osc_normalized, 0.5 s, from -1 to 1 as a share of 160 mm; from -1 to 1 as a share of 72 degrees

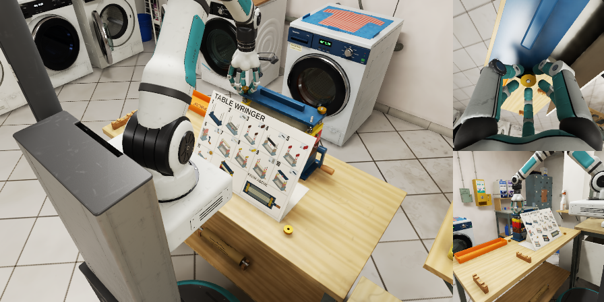R 605 211 262, 0 0 -100, -91 42 0, 39, tips 0 -27 146, 26 -9 147, 16 22 147, -16 22 147, -26 -8 146. Base. Camera -221 -429 879, 56 50 -67, 66 -75 -1

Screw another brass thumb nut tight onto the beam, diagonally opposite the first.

[0.001, -0.002, 0.000, -0.002, -0.003, 0.449, 0.51, 0.000, 0.000, 0.000, 0.000, 0.000, 0.000, 0.000, 0.000, 0.000, 0.000, 0.000, 0.000, 0.000, 0.000, 0.000, 0.000, 0.000, 0.000]
